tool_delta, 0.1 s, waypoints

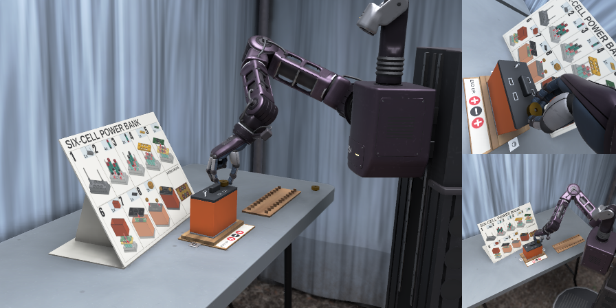R -7 381 1296, 1 100 0, -98 1 -20, 18, tips 12 24 104, 20 55 106, 5 54 105, -8 34 52, -17 33 47. Base. Camera 505, 1 23 97, 100 -3 0

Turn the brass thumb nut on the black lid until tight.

R500500500500500561485t502514496i499491498m500491497r500500499l500500498 B500500500
